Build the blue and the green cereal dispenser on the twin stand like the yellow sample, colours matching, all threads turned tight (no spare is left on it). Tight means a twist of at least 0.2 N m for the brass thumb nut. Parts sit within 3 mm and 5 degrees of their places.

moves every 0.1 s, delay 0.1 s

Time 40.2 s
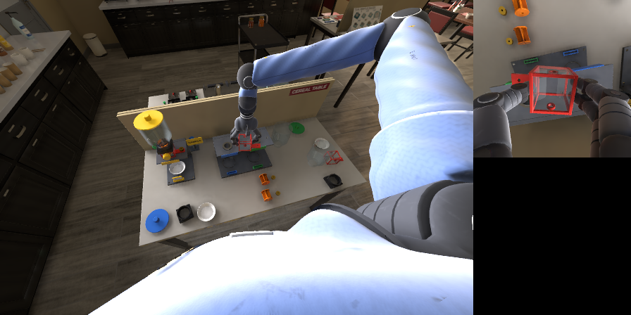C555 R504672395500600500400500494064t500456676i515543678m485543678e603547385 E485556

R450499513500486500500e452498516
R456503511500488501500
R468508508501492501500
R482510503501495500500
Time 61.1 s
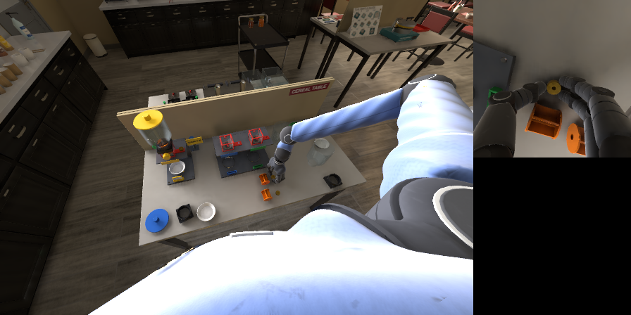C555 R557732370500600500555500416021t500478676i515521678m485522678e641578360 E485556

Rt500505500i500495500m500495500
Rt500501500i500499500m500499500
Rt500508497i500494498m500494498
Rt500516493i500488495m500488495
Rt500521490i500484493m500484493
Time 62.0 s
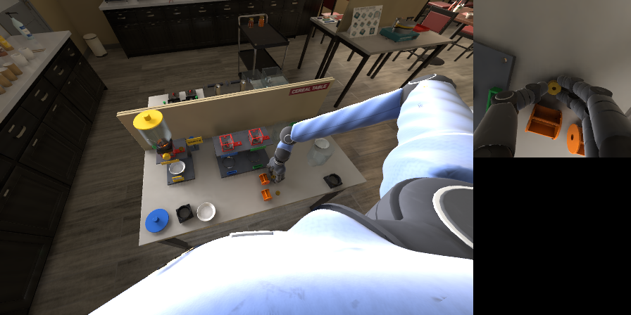C555 R556732370500600500555500416014t500482676i515519678m485518677e642578359 E485556

R501478504e506486498
R501469510
R501460517
R503453521
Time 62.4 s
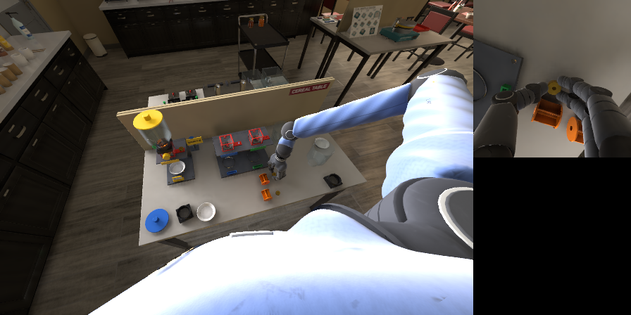C555 R557724372499600500555501416014t500482676i515519678m485518677e644573359 E485556

R503449525e509474495
R503449525e508473496
R501449527e504475498
R499450529e502476500
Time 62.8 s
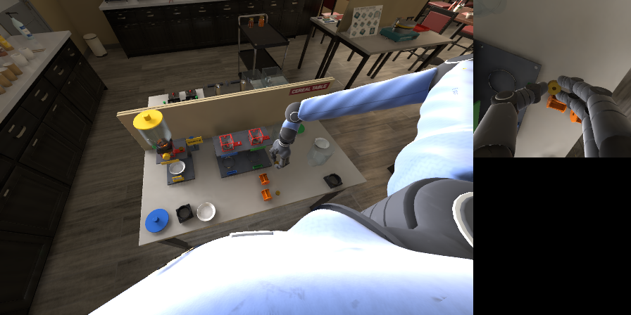C555 R558704382499600501555501416014t500482676i515519678m485518677e648562356 E485556

R495454532
R488459535
R479467538
R472475539e471487525
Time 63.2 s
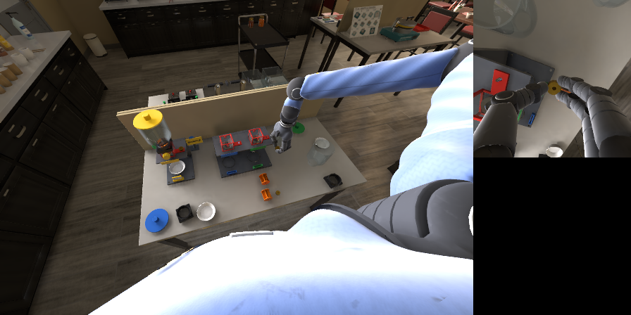C555 R556684396499600501555501416014t500482676i515519678m485518677e647552358 E485556

R469481539
R472487535
R481499523
R490506512
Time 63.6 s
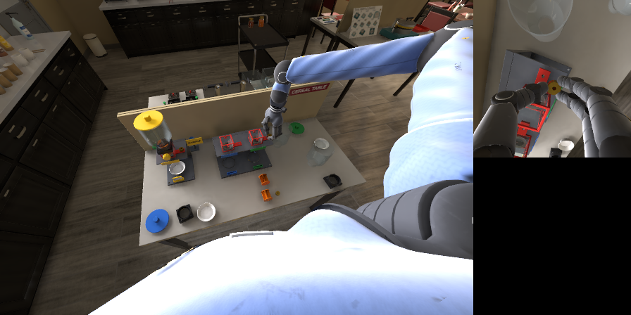C555 R545678412500600500555500416014t500482676i515519678m485518677e634550368 E485556

R496506504
hold
hold
hold
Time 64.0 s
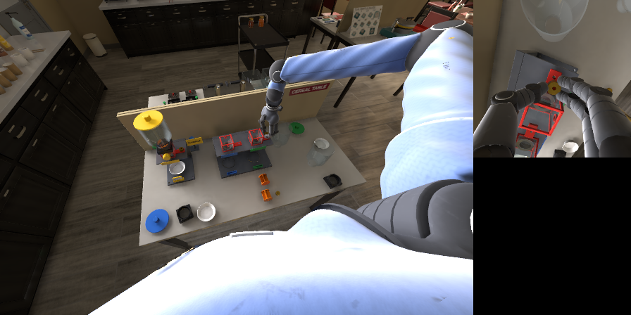C555 R543680416500600500555500416014t500482676i515519678m485518677e630551370 E485556

hold
hold
R503504501499500500500
R505508502498501500500
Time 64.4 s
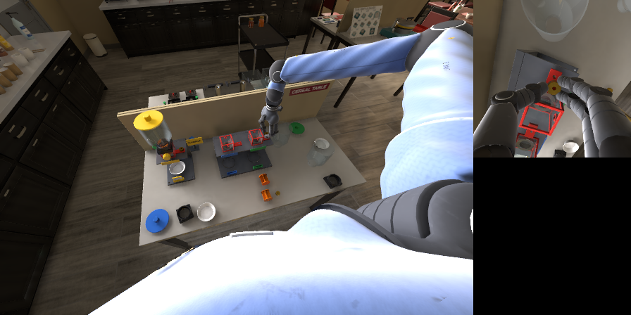C555 R543680416500600500555500416014t500482676i515519678m485518677e630551371 E485556

R504509502498501500500
R502506501
R500505500
R499504498500500500500
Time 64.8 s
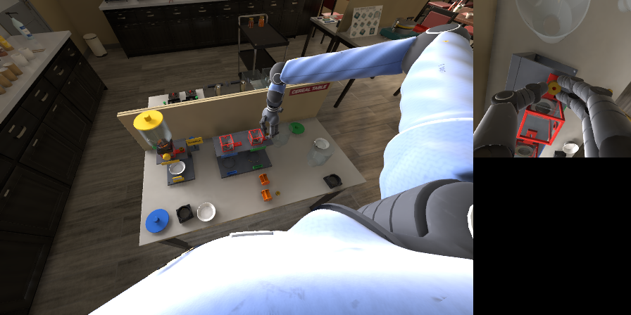C555 R544684417500600497554498416014t500482676i515519678m485518677e630553371 E485556

R499504498
R499504499500501500500
R499502499500506500500e499502501
R499500498500511500500
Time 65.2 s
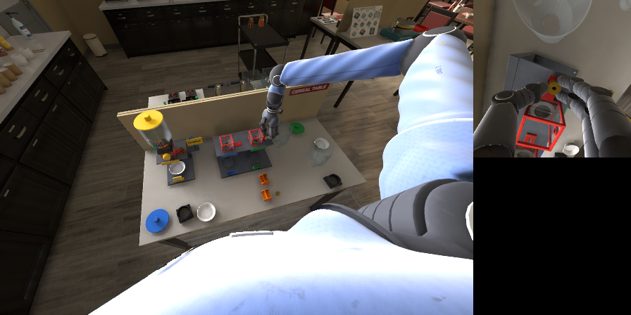C555 R545686417500600497553498416014t500482676i515519678m485518677e629554371 E485556

R499500498500515500500
R500500499500517500500
R500500498500518500500
R500500498500518500500t500519492i500483493
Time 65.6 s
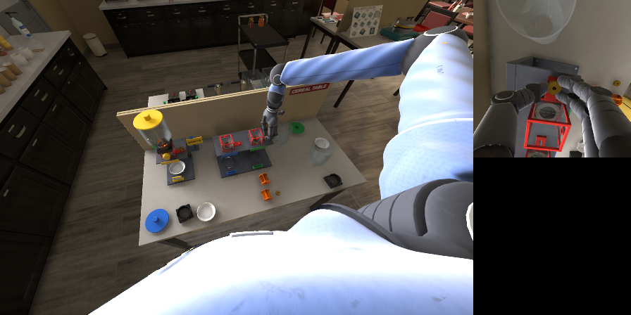C555 R545685417499600497536498407014t500482676i515519678m485518677e630554371 E485556

R500500498500516500500
R499500498500513500500
hold
hold
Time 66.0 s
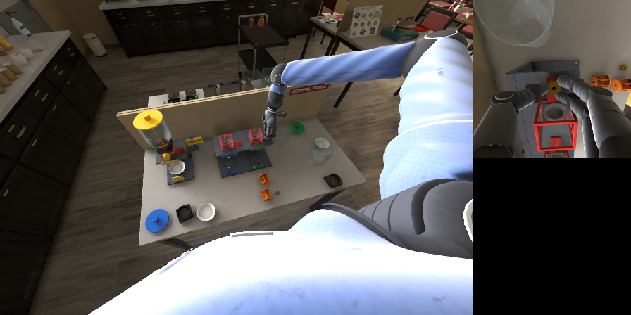C555 R545685417499600497514497401014t500482676i515518677m485517677e631556370 E485556

R499500498500501500500
hold
hold
R499499498t500515494i500487495m500490496
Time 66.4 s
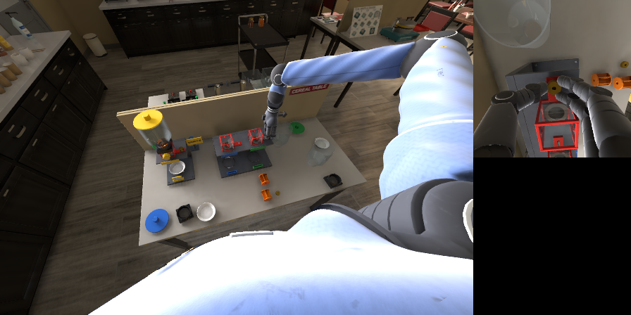C555 R545685417499600497512497401015t500481676i515519677m485518677e631556370 E485556

Rt500505498i500496499m500496499
Rt500499500i500501500m500501500
R499499498501499500500t500498500i500502500m500502500
R496498496502493500500t500497500i500503500m500503500e499497501
R494498493502486499500t500497500i500503500m500503500
R494497487502483499500m500503500
R498498483501485500500
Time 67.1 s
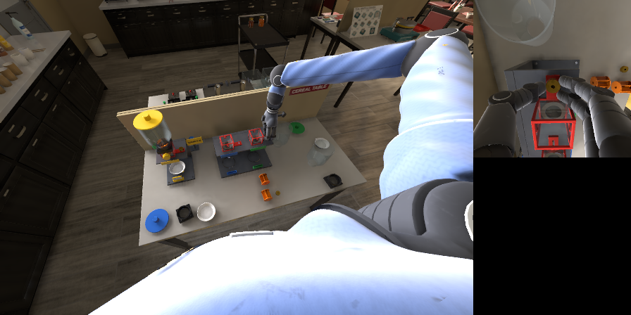C555 R543685416500600499525499403023t500476676i515523678m485521678e630554370 E485556

R509498491500491500500t500501499
R521499501
R531500507t500507498
R532500508500500500500t500511497
